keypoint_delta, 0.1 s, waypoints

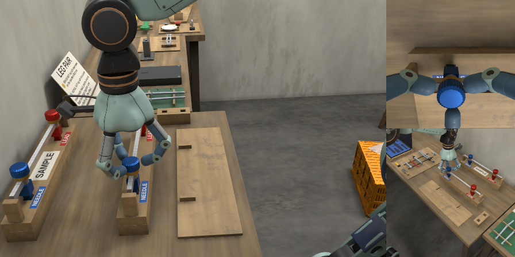R -119 377 525, 0 100 1, 46 -1 89, 35, tips 0 -26 132, 23 9 131, -20 14 132. Camera 477, -2 50 86, 100 3 0

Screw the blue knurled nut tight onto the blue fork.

R506472500490501485508500516t500492503i508508506m490504506
